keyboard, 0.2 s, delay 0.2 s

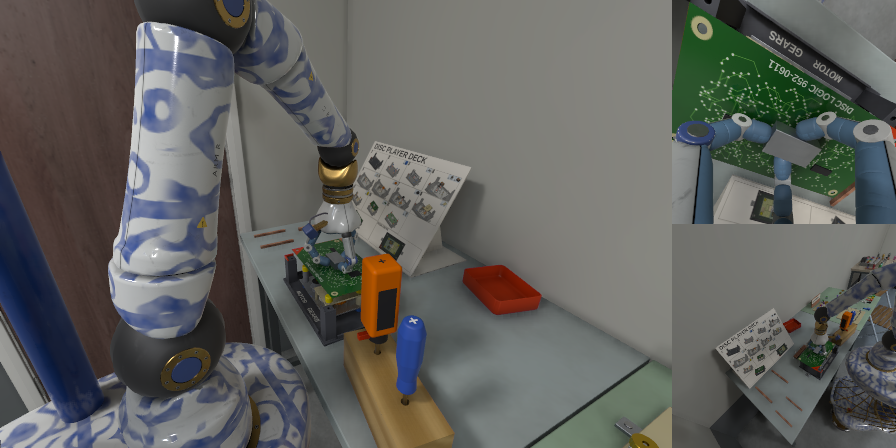R 2 355 589, -1 100 1, -44 -1 90, 29, tips 0 -21 131, 20 10 133, -21 10 133. Base. Camera 437, 0 40 92, 100 0 0

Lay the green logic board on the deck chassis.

> a2 f6 s3 x15 index 1 1 1 middle -2 1 1
